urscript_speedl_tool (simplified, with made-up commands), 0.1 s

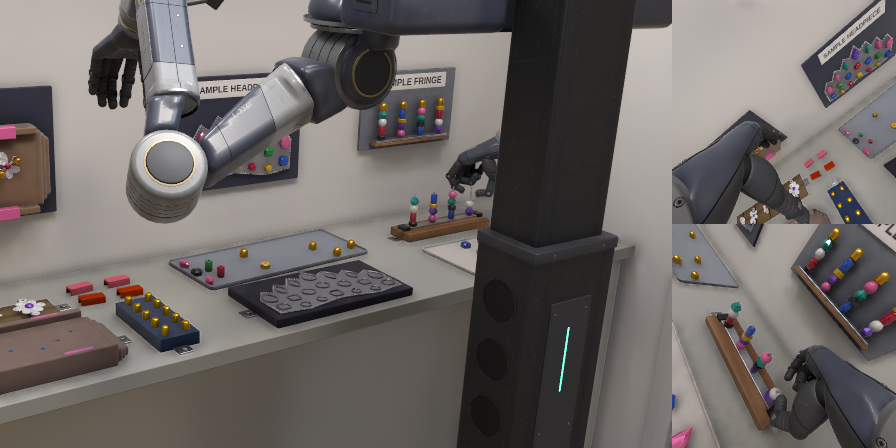R 318 549 1919, -5 100 2, -92 -6 40, 12, tips 18 28 107, 17 66 108, 6 43 74, -10 40 66, -22 40 59. L -284 285 1377, 0 100 0, 57 0 -82, 96, tips 15 12 123, 21 -106 124, 4 -106 125, -13 -107 122, -28 -104 102. Base. Camera 1434, 2 31 95, 100 -6 0

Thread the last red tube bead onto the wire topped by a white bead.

right: speedl(in_tool([0.113, 0.073, -0.075, -0.01, 0.00, -0.17]), a=5)
right: rq_move(224)
right: set_thumb([0.000, 0.000, 0.000])
right: set_index([0.000, 0.000, 0.000])
right: set_middle([0.000, 0.000, 0.000])
right: set_ring([0.000, 0.000, 0.000])
right: set_little([0.000, 0.000, 0.000])
left: speedl(in_tool([0.000, 0.000, 0.000, 0.00, 0.00, 0.00]), a=5)
left: rq_move(0)
left: set_thumb([0.000, 0.000, 0.000])
left: set_index([0.000, 0.000, 0.000])
left: set_middle([0.000, 0.000, 0.000])
left: set_ring([0.000, 0.000, 0.000])
left: set_little([0.000, 0.000, 0.000])
set_base([0.000, 0.000, 0.00])
